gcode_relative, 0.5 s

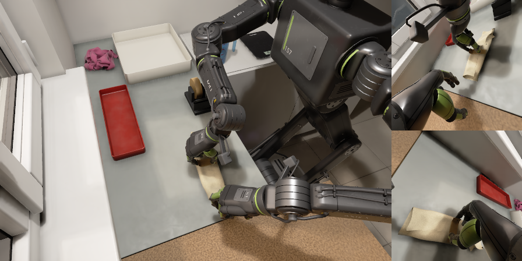R 448 125 38, -26 -1 -97, 90 -38 -23, 20, tips 15 22 124, 15 71 125, 6 44 74, -10 41 64, -21 39 59. L 436 307 63, 0 -1 -100, -70 72 0, 62, tips 15 -8 124, 24 -85 126, 6 -85 125, -10 -40 66, -21 -39 59. Base. Camera 638 548 743, -23 -60 -77, -94 35 1

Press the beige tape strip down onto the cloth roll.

T1 G91 G1 X-7.6 Y-3.5 Z-2.4 A-1.5 B-15.1 C12.0 S19.4
T1 M100 (thumb) 0.1 1.0 0.0
T1 M100 (ring) 0.0 -1.0 0.1
T2 G91 G1 X0.0 Y0.0 Z0.0 A0.0 B0.0 C0.0 S62.2
